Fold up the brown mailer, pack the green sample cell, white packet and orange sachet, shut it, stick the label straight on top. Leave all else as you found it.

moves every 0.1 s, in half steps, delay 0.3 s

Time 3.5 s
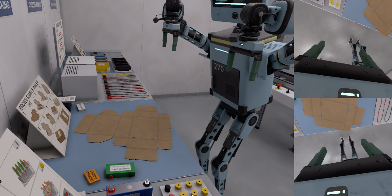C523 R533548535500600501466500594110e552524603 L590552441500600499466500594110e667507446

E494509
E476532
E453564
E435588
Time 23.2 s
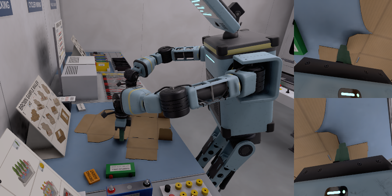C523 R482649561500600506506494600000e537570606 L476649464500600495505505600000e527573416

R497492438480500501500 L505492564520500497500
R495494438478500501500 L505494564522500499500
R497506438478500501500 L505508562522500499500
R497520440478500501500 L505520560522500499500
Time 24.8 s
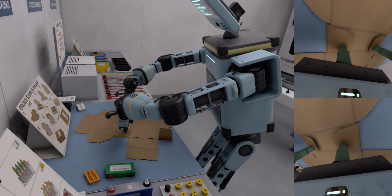C523 R480657531498594466505534594000e537583598 L477656494502594534505466594000e528584424

R535420564520500499500 L522420429480500501500
R552440575516500497539 L540440418484500501539
R566466581512500497500 L553464411488500501500
R576480580510500497532 L561478409490500501535
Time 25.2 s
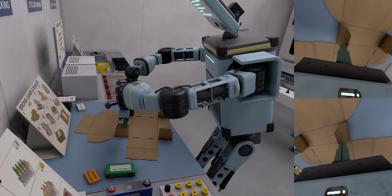C523 R483640541498598479505521598008e536572605 L479640483500598521506479598005e527574417

R580490580508500498500 L567490408490502499500
R576500580508500498516 L563500409492502498517e554484423
R560532575506500498500 L548530417494500500500e551496439
R541562566504500498500 L530562430
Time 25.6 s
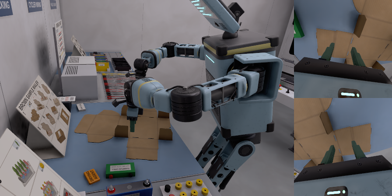C523 R498633558499599488506512599060e545564621 L492633464500599513506487599060e534566399

R521572549 L515574451498500498500
R506564532 L504564470
R501536516 L499536484
R500512504
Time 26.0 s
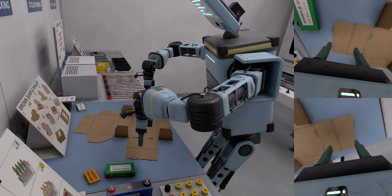C523 R509641573499600491506509599069e557565633 L501641448500600509506491599070e545566386

R500500500
L500502500
hold
hold
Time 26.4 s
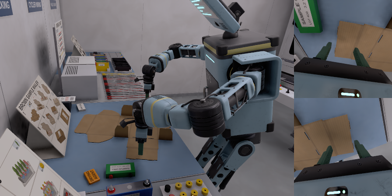C523 R509647576499600492506509599069e559568634 L501647445500600509506491599070e547570385

L500500502
hold
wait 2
R498534502500498500500 L508532508500498500500
R494562502 L515562515
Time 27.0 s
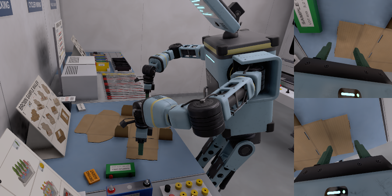C523 R509647576499600492506508599069e559568634 L501648446500600509506491599070e546570385

R496564502500498500500 L513566513500498498500
R498544498 L502544506e493516512
R500526494 L500524506e492506508
R501514490e490502493 L501518510
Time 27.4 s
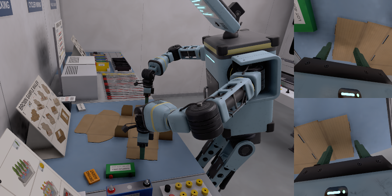C523 R509656576500600491505509600069e558571633 L503656447501600509505491599070e546573386

R501514484 L501516516
R501512480 L501514520
R501508478 L503510522
R501504476 L503506522
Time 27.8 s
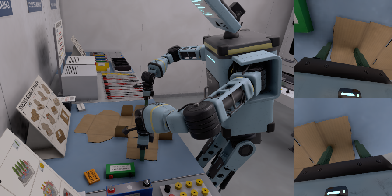C523 R508659576499600494505506600071e557573631 L503659448500600506504494600071e544575389

R501494482 L503496518
R499482488 L503484516
R499468484 L501470518
R499460478 L501460522
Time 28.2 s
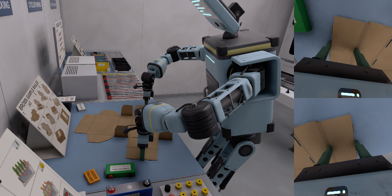C523 R508659574500600495505505600071e555573630 L503659449500600505504495600072e543575390

R500456470 L504458530
R500456464 L502456536
R500460454 L502458546
R499464444 L503462556e481486519
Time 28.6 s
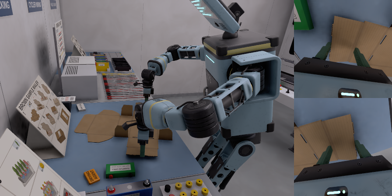C523 R508653574499600494505506600072e556571631 L503653450501600506504494600072e543573389

R499474438 L505472562e477490525
R499484440 L505484562e479498525
R500496452 L504496548508502500500e485504519
R499502472 L503504528
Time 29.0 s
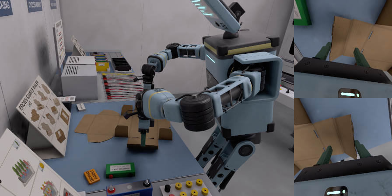C523 R508643566499600495505506600071e553567629 L503643458500600506503494600072e541569391

R500502506 L502504492
R502502538 L500504462
R503514562 L499516438
R504530570 L496532430502500500500
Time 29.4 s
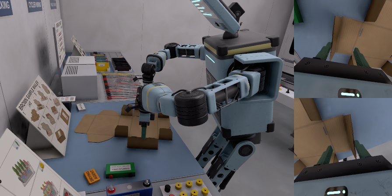C523 R508640559500600494505506600070e549566625 L504640465500600507504493600070e537568396

R505552564 L497552436
R503564550e521516513 L497564450
R501562524 L501562478
R500548500 L500550502
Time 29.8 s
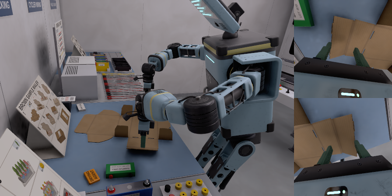C523 R508645572499600492504508600069e556567632 L503645452500600508504492600070e543569388

R501526482 L501524518
R499500476 L501500524
R499482474 L501482526e487490511
R499474474 L501474524
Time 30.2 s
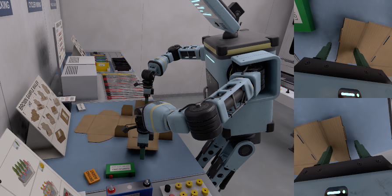C523 R509656576500600491504509600069e558571633 L503657448501600509504491600070e545574387

R499472472 L501472526
R499474472502500500490 L502474530500500500490
R498484470504500500500 L504482532496500500500
R498492470506500500472 L502490530494500500468
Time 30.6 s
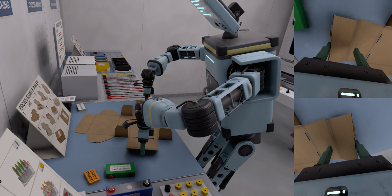C523 R508652570499600492504509600070e556571631 L503652453500600508504492600070e543573389

R499498480510500499500 L501498520490500501500
R500500492512500499500 L498500508488500501500
R500500498508500500500
hold
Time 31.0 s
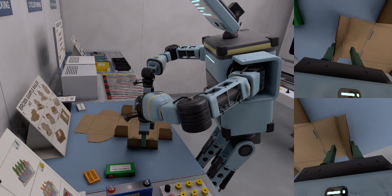C523 R508649565499600495505505600038e552570627 L504649459500600505504495600039e539572393

hold
R500502500500500500475 L502502500498500500475
hold
hold
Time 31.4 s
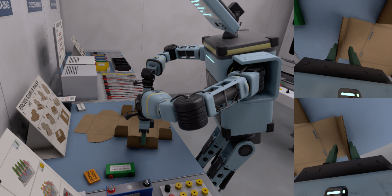C523 R508649564499600500505500600035e549570625 L503649460500600500504500600035e537572396

hold
R500502498500500500490 L500500500502500500490
hold
R500500498
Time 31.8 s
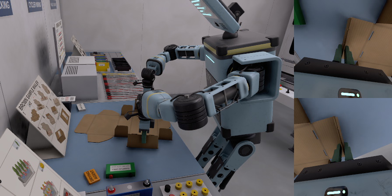C523 R508649564499600500505500600010e549570625 L504649460500600500504500600009e537572396

L500502504500502500500
hold
hold
hold
R500490494 L500490506
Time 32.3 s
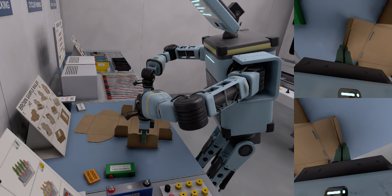C523 R508649564499600501504499600002e549570625 L504649460500600500504500600002e537572396

R500478492 L500478508
R499464488 L501466512
R499458482 L503458518
R499452474 L501452526e488474509
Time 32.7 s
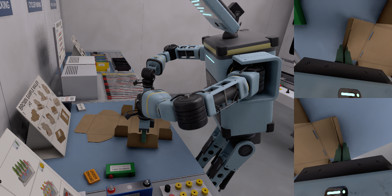C523 R508647564499600501504499600002e549569625 L503647460500600499504501600002e537571396

R498450464e483474485 L502450536
R498452454 L502452546
R495458446 L505456554
R495468440 L505468560
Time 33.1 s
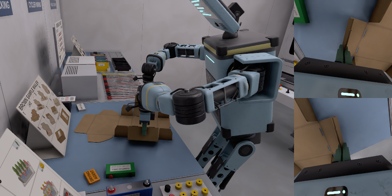C523 R508638561499600502504498600002e548566624 L504638463500600499504501600002e536567397

R497476434 L503476566
R497488434 L503488566
R495496438 L505496564
R495504444 L505504556
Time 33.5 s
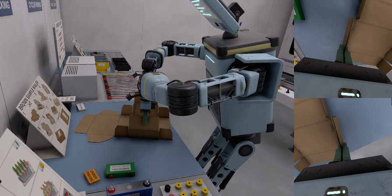C523 R508630550499600502504499600002e543561618 L504630474500600499503501600002e531564404

R496510454 L504508548
R496510466 L504510536e491502528
R497508478498500500518 L503508524504502500518
R498502494 L502500508
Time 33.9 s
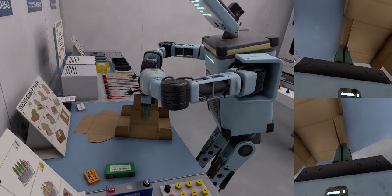C523 R507629537499600501504499600002e537562608 L505630486500600499503501600002e526564414

R500496508498502498535 L500496492502502500535
R501490526 L497492472
R502484538 L496486460
R502464538 L498464462
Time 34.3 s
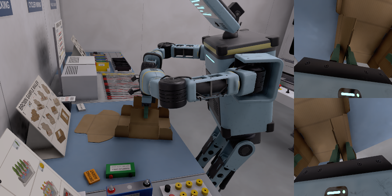C523 R507631534500600501504499600026e535563604 L505631490500600500504500600026e525565418

R504446532500502500505 L498444468500504500504
R511442525500512500500 L499444476498514500500
R519454521500522500506e513470523 L499456486498524498504
R523476511500530500500 L500478500500530498500e498482500
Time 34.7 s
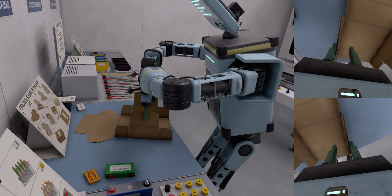C523 R507625541500600500505500600045e538561610 L505625482500600500504500600044e527563411

R526496501500536500505 L499498510500534500504
R528504495500538500500 L501508514500536500500
R526506495500536500506 L501510516500536500505
R526506495500536500500 L501508516500536500500
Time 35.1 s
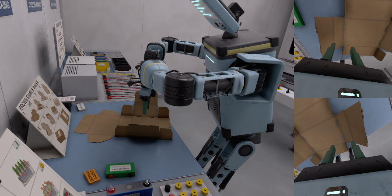C523 R511617545500600500522500597056e541555616 L505617481500600500523500597052e528558409

R528506495500536500506 L501508516500536500504
R528506497500536500500 L501510516500538500500
R526504497500538498506 L501510516500538500504
R526504495500538498500 L501508514500536500500
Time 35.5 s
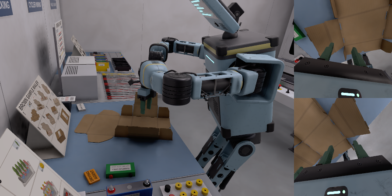C523 R517618544499600500548500587068e541556616 L505619484500600500548500588061e527558411

R526506495500536500506 L501508514500536500505
R526508497500536500500 L501512516500536500500
R526512497500536500506 L501516518500536500506
R522518497500536500500e500504500 L501526518500536500500e495506520
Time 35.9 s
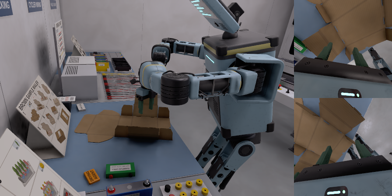C523 R523619543500600500571500571080e542557617 L505621487500600500571500571070e526560414

R520524497500536500507 L501534518500536500507
R516528497500536500500 L499540520500536500500
R516534499500536500507 L499544520500536500507
R514534499500536500500 L499544522500536500500
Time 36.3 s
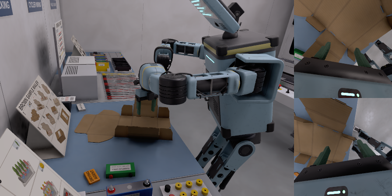C523 R528622542500600500587500549092e542558617 L505625491500600500587500549082e525561418

R514532499500536500506 L499546522500536500506
R516532497500536500500 L499546520500536500500
R514532497500536502504 L499544520500534500504
R512528499500530502500 L499536516500530500500
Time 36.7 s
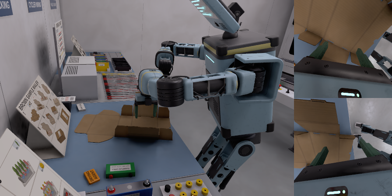C523 R531629542500600500597500523106e542562617 L505635495500600500597500523095e524566423

R510520499500522500500 L501528514500522500500
R506510500500512500500 L500514508500512500500
hold
L500500500
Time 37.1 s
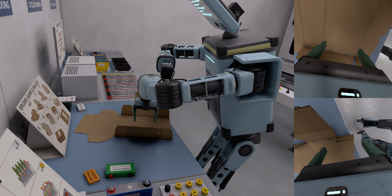C523 R534635541500600500600500499110e543567617 L504644499500600500600500499100e523571428

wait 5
L500498498
hold
L500500500
hold
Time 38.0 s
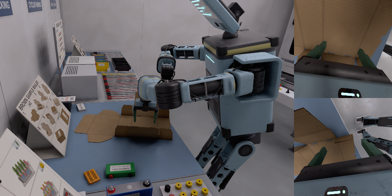C523 R535636541500600500600500496110e543568617 L504645500500600500600500496100e523572429

R500510500 L498514498
R498526502 L491538490
R498540502 L491556488
R498546502e502518496 L494556494e504522504
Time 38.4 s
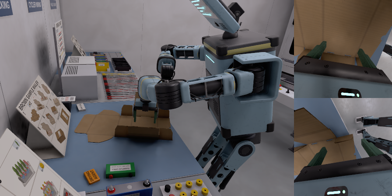C523 R534636541500600500600500496110e543568617 L504645500500600500600500496100e523572429

R496546502 L500546500
R498546504 L500532500
R498544504 L500524500
R498542502 L500518500
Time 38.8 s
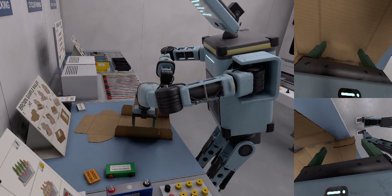C523 R534645542500600501600500496110e543572616 L503656498500600500600500496100e524577430

R494532502 L500518500
R488516503 L500520500
R482496501 L502522500
R480478501
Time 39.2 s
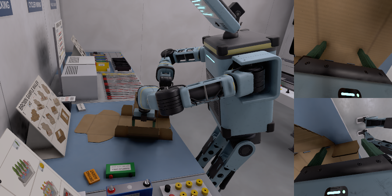C523 R534654542500600501600500496110e544577615 L503659498500600500600500496099e525579431

R480468501
R478464501
R472464501
R464466504
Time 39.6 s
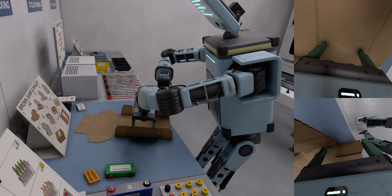C523 R531652542500600500600500496110e544577615 L503659498500600500600500496099e525579431

R456468504
R450470503
R446472501e490476493
R444478503e489478491
